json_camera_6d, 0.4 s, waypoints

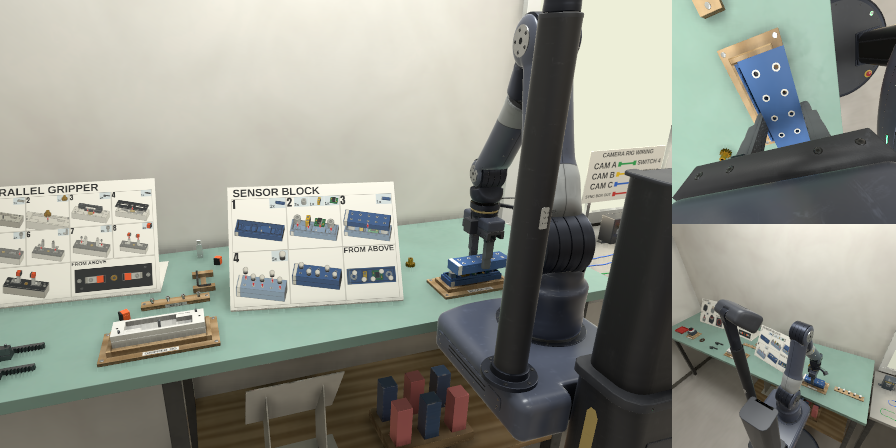R 362 89 1199, 1 94 34, 29 32 -90, 47. Base. Camera 586, -1 -94 -35
{"arm": {"position": [0.362, 0.089, 1.199], "rotation": [0.957, -0.106, 0.271, 0.291, 0.323, -0.901], "gripper": 0.047}, "base": [0.000, 0.000, 0.000]}

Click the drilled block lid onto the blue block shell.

{"arm": {"position": [0.355, 0.096, 1.227], "rotation": [0.957, -0.106, 0.271, 0.291, 0.323, -0.901], "gripper": 0.038}, "base": [0.000, 0.000, 0.000]}
